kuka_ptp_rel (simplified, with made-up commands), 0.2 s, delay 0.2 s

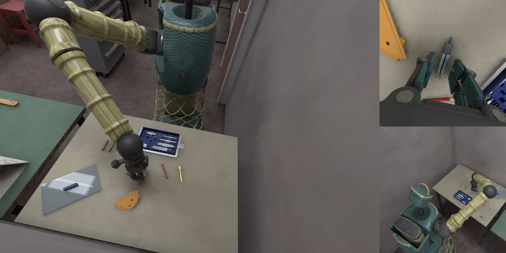R joints 128 28 35 100 124 56 133, 771 -179 31, 0 0 -100, -100 -2 0, 39. Torso joints 504. Base. Camera 1061 -32 776, -60 8 -80, 0 99 10

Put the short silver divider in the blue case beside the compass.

PTP_REL {A1 -0.10, A2 -0.03, A3 0.00, A4 -0.07, A5 0.01, A6 -0.03, A7 0.00}
GRIP(10.7)
